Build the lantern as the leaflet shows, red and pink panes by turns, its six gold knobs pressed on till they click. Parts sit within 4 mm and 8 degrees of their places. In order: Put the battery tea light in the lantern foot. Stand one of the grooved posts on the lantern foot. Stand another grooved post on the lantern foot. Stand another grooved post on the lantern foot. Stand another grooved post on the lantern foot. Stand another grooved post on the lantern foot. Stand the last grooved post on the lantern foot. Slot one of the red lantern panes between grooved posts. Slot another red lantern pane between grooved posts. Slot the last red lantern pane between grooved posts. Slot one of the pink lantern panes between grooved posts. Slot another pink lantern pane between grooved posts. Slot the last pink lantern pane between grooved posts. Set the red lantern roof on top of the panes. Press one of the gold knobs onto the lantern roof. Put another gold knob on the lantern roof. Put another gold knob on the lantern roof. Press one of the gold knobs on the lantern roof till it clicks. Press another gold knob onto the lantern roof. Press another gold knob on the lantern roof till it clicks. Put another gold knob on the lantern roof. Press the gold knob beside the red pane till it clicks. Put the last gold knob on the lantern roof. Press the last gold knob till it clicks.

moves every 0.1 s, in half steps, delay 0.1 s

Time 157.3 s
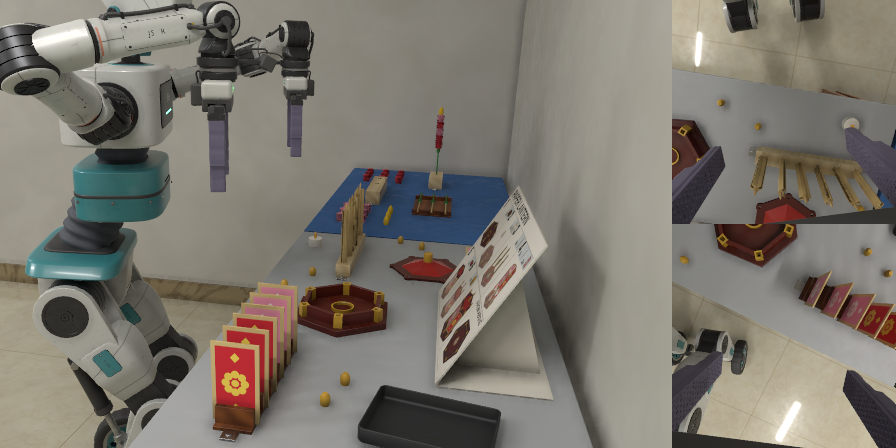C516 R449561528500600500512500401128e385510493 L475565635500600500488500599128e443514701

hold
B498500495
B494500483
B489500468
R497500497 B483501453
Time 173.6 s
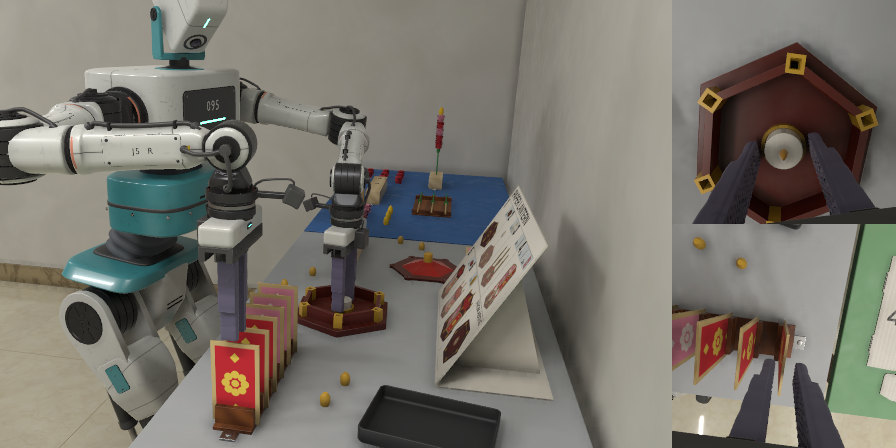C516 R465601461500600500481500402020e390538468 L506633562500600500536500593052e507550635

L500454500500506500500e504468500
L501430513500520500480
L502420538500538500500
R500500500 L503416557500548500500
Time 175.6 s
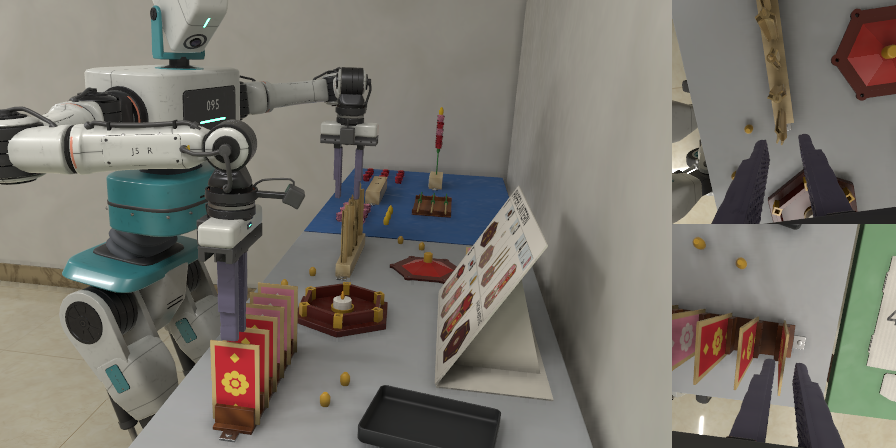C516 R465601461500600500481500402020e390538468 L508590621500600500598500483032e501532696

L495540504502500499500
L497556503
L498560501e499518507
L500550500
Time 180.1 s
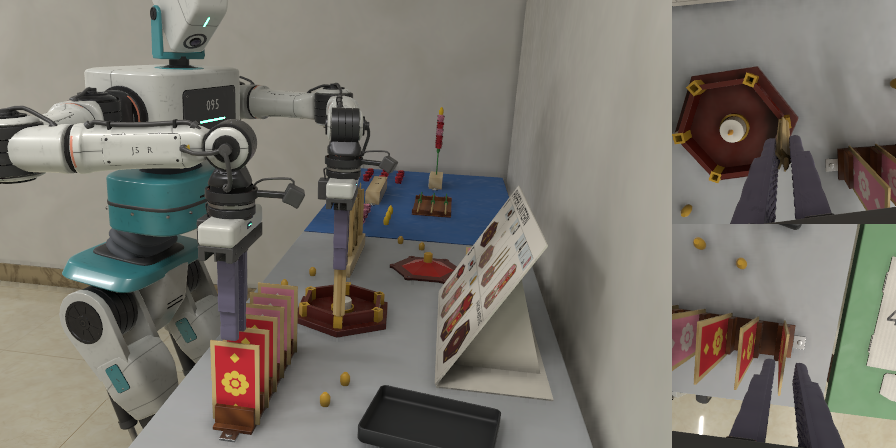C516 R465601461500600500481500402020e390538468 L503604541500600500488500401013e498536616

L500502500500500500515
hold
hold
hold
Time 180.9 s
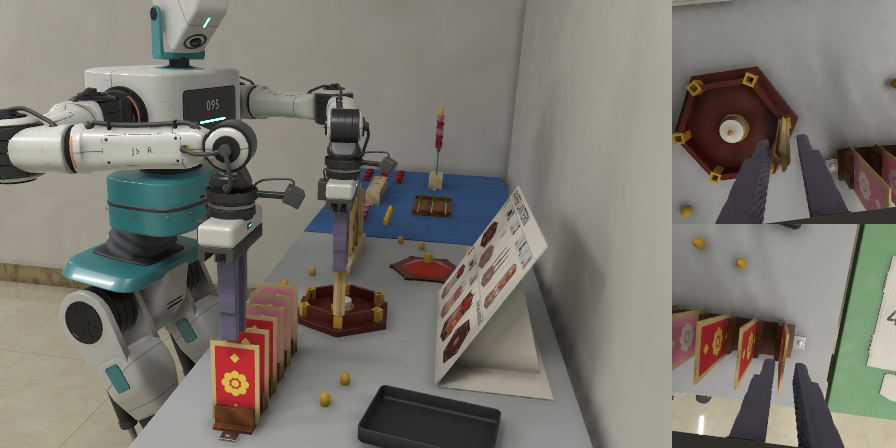C516 R465601461500600500481500402020e390538468 L503604541500600500488500401028e498536616

L500438500
L500414506500502500500
L500408517500502500504
L504440552
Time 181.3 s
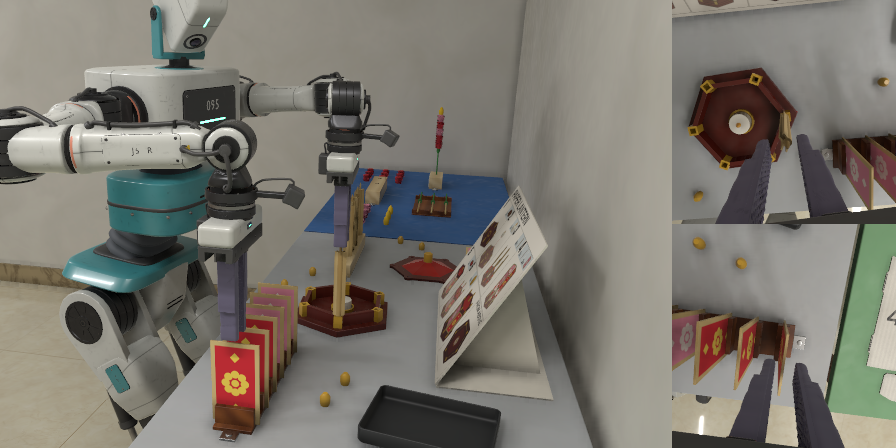C516 R465601461500600500481500402020e390538468 L504589542501600500488500401028e498531616

L506480590501502502500
L509504608e547504606
L508508611501502502500
L506508612
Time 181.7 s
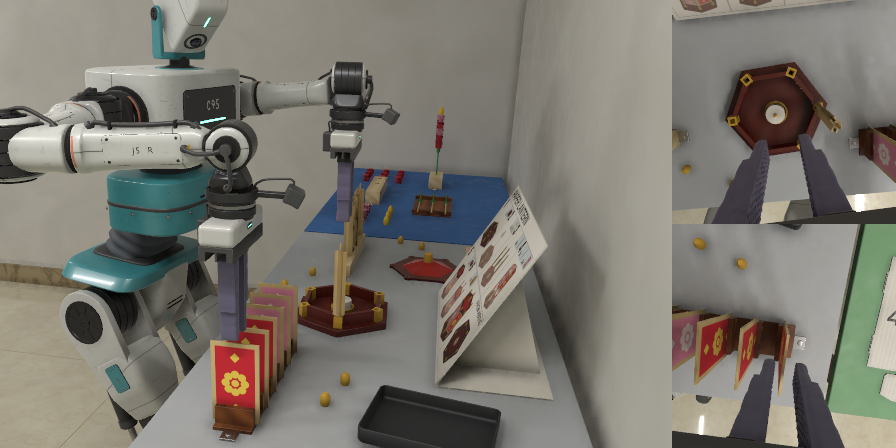C516 R465601461500600500481500402020e390538468 L505585561500600499487499401032e506528633

L506510612503502501500
L506510612503504501500
L506510612e502506607
L506510612503502501500
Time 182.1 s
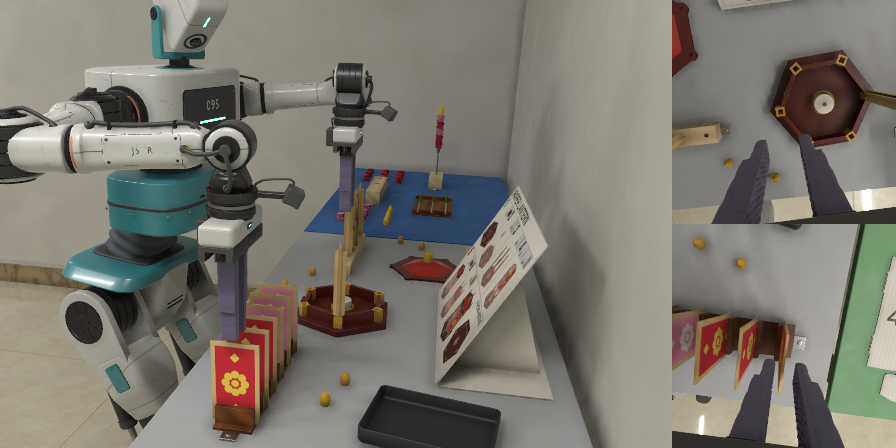C516 R465601461500600500481500402020e390538468 L506586582501600499485500401032e510530656

L505510610503502501500
L505510610
L507508609501502502500
L507508609
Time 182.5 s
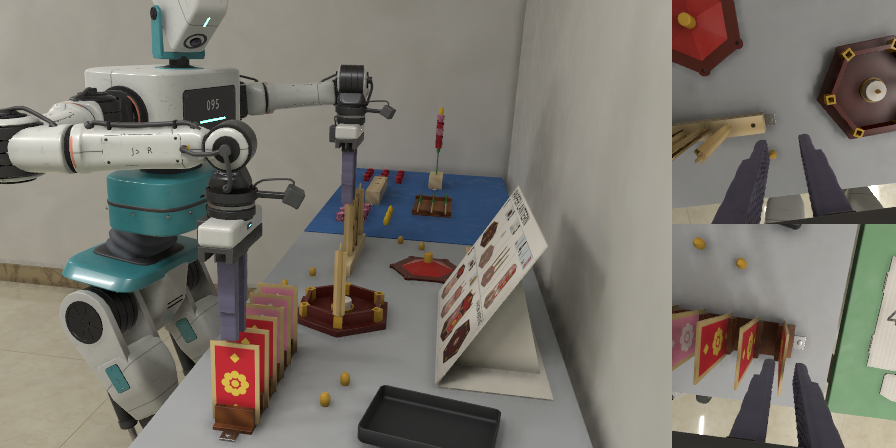C516 R465601461500600500481500402020e390538468 L508588606501600500483500401032e507533680

L506508607503502501500e452506596
L506506590e454500579
L504504569502502499500
L502504538
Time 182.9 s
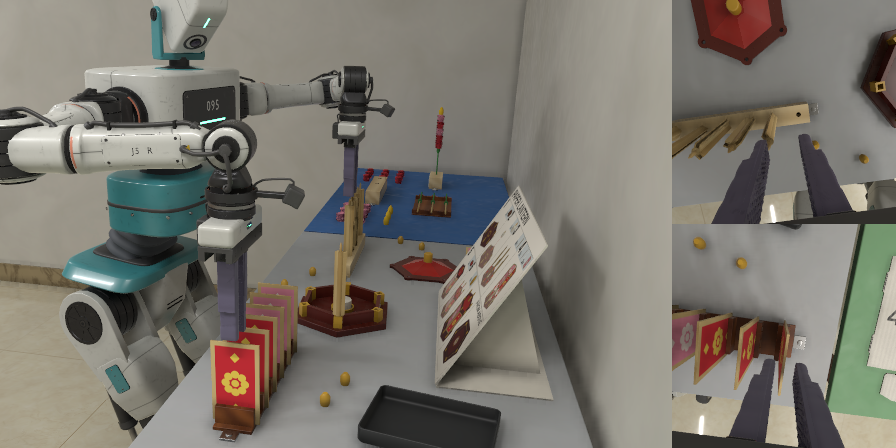C516 R465601461500600500481500402020e390538468 L509589628500600500482500402032e498534702

hold
L500500500
L500500500
L500504500
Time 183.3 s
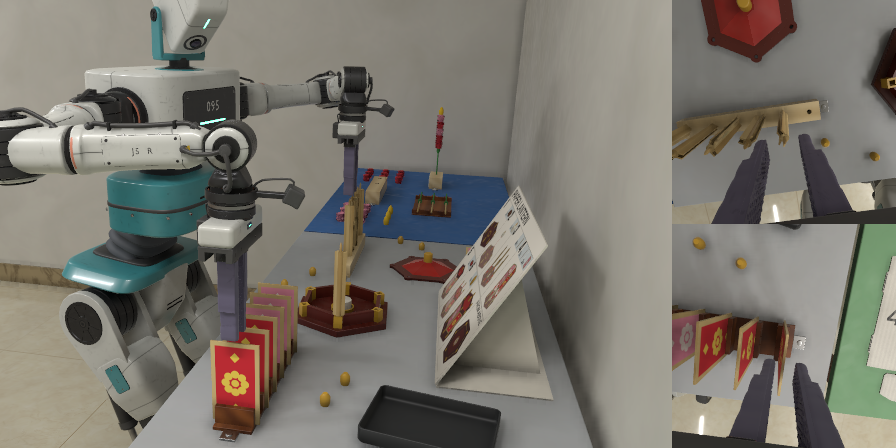C516 R465601461500600500481500402020e390538468 L510589633500600500481500402032e495535706

L500520500
L500538500
L500552500
L501558502
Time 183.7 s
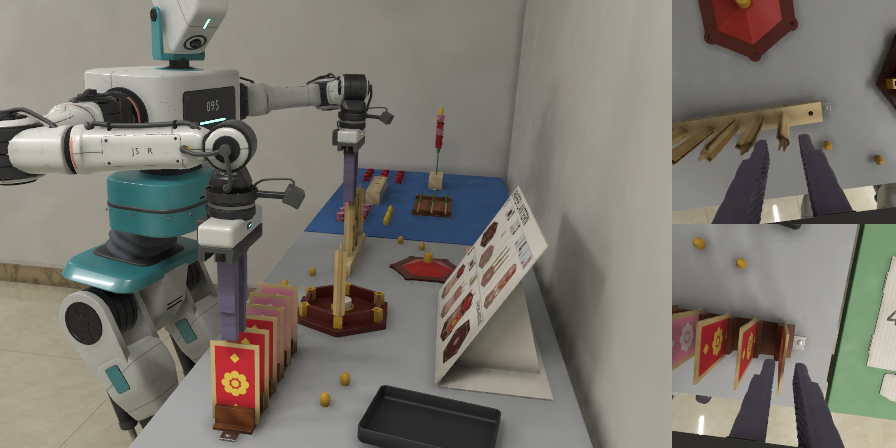C516 R465601461500600500481500402020e390538468 L510595633500600500481501402032e494536706

L501550502
L500536500
L499518498
hold
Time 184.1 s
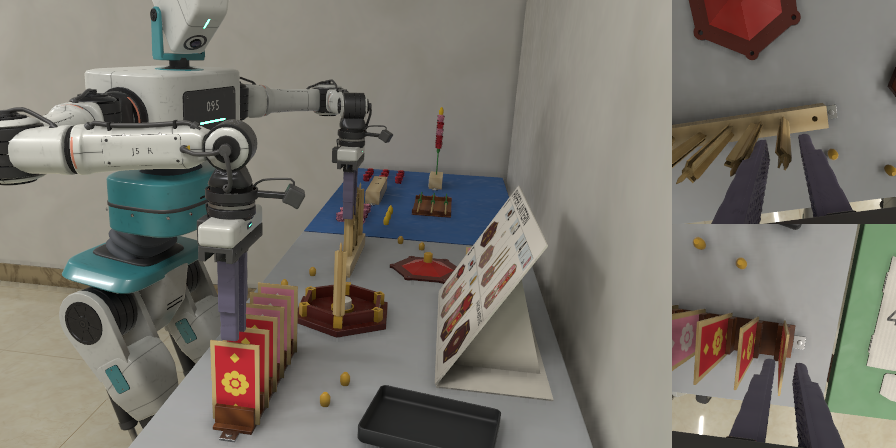C516 R465601461500600500481500402020e390538468 L510604633500600500481501402032e494540707

L500500500
L500500500500500500468
hold
hold
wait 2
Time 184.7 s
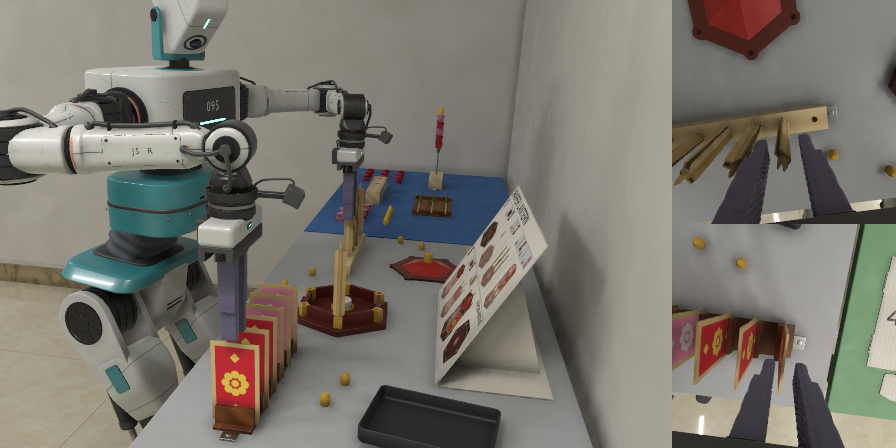C516 R465601461500600500481500402020e390538468 L510605633500600500481500402027e494541707

hold
L500496500
L500474500
L499452498500498500500
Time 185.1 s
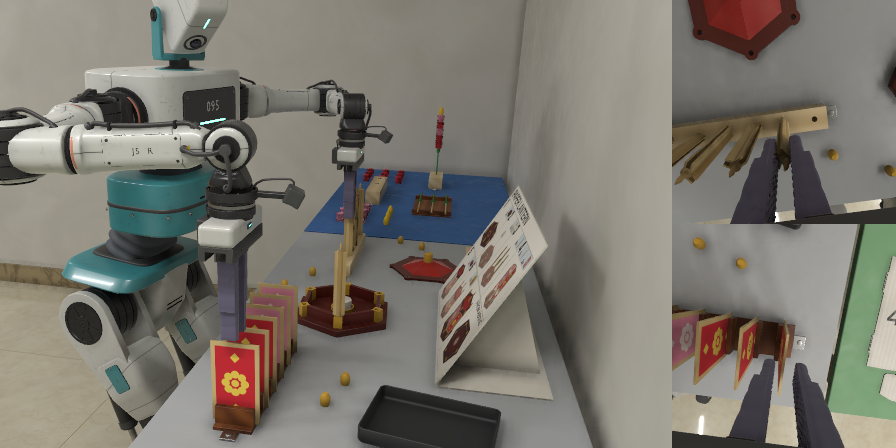C516 R465601461500600500481500402020e390538468 L510604633500600500481501402013e494541706

L503442490500490500500
L504446477501482502500
L508468445501474502500e536480449
L514490415500468500500e548484421
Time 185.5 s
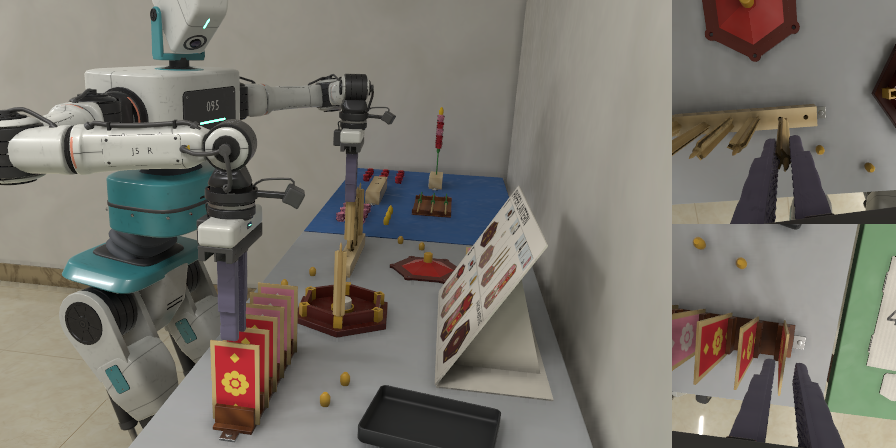C516 R465601461500600499481499402020e390538468 L510592629500600500491500400013e496537704

L515502403500464500500
L516504401499464498500
L516502401497464499500
L515502402497464499500
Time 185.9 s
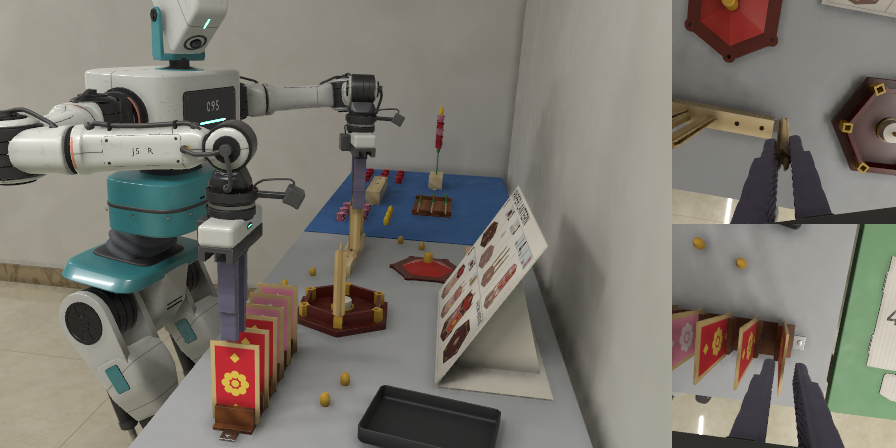C516 R465601461500600499481499402020e390538468 L513592611499600501514501401013e506535684

L515504403499464498500
L515504403499464498500
L515502402499466498500e505488405
L515502402497466499500
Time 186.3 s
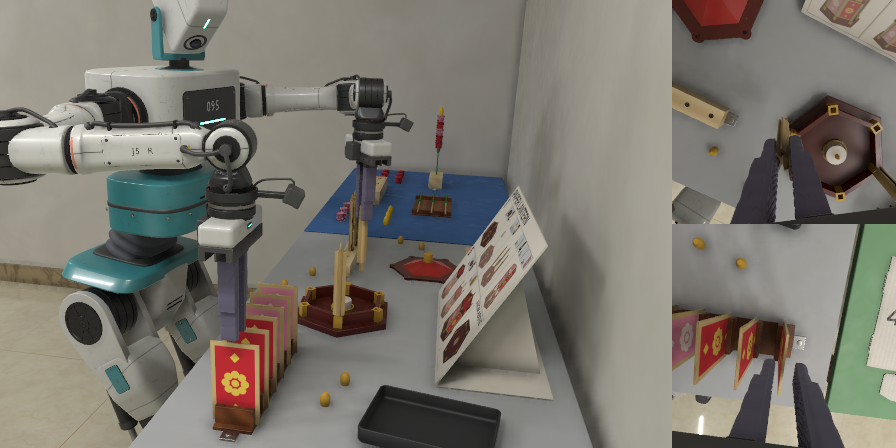C516 R465601461500600499481499402020e390538468 L517593587499600501544501410013e511535663

L517502403497464499500
L517504403499464498500
L517504403499464498500
L516502405499466498500
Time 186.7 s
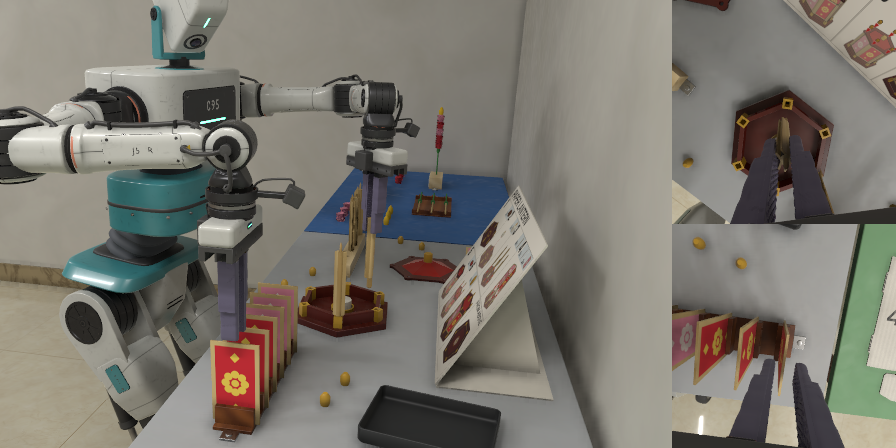C516 R465601461500600499481499402020e390538468 L520594565499600501566501425013e509533641

L513502419499472498500
L510502440497478497500
L507500469497488497500
L504500490
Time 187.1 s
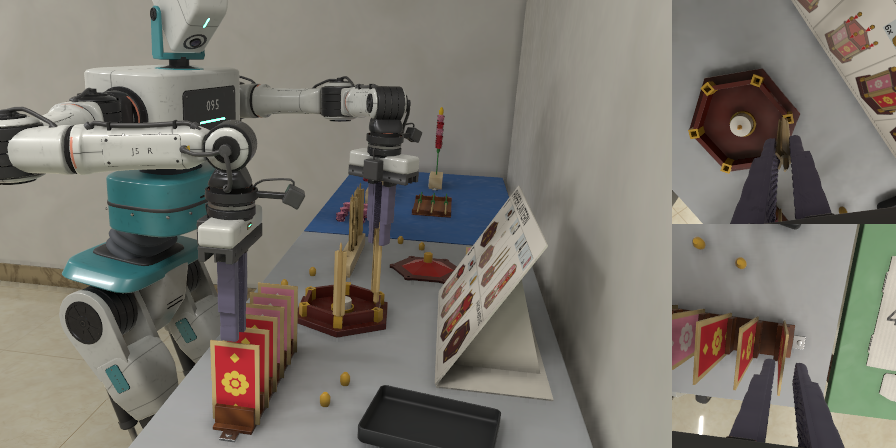C516 R465601461500600499481499402020e390538468 L522594550500600500580500440013e502533622

L502500499500500500500
hold
hold
L500510500
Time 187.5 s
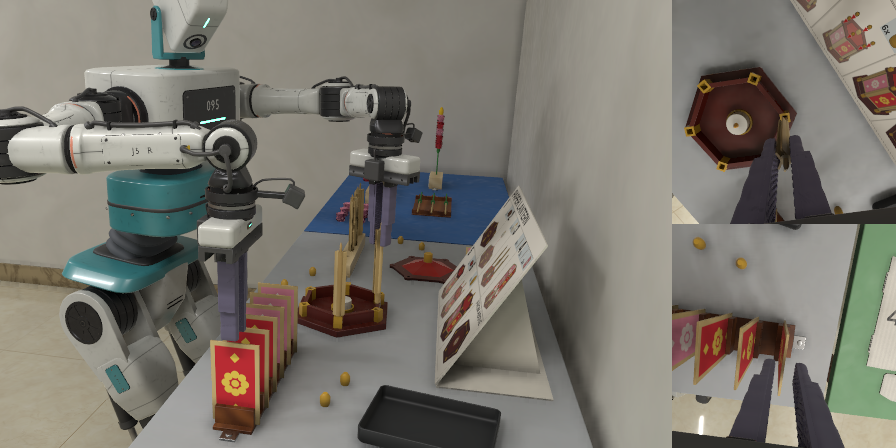C516 R465601461500600500481500402020e390538468 L522594549500600500580500440013e501533621

L500522500
L500530500
L500532500
L500532500e501508502
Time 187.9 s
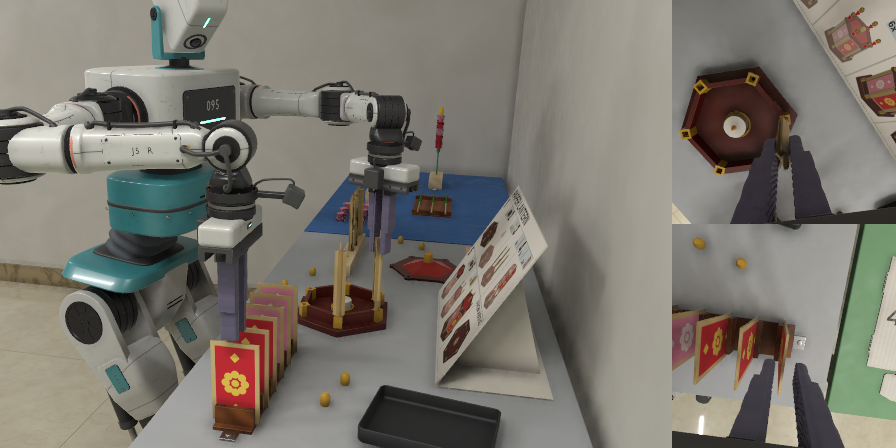C516 R465601461500600500481500402020e390538468 L522599549500600500580500440013e501536621

L500528500
L500514500
hold
L500504500
